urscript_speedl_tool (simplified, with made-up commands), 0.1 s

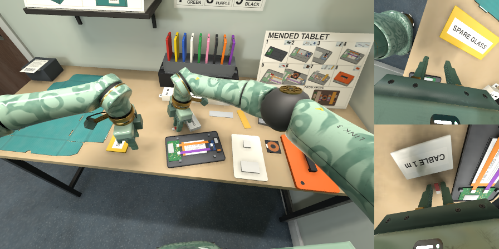R -39 521 405, -15 99 -6, 39 0 -92, 22. L -177 464 299, 1 100 1, -14 -1 99, 40. Base. Head -4 52. Camera 535, 0 78 62, 100 0 0

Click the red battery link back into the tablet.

right: speedl(in_tool([0.000, 0.000, 0.000, 0.00, 0.00, 0.00]), a=5)
right: rq_move(255)
left: speedl(in_tool([0.000, 0.000, 0.000, 0.00, 0.00, 0.00]), a=5)
left: rq_move(163)
set_base([0.000, 0.000, 0.00])
set_head([0.00, 0.00])
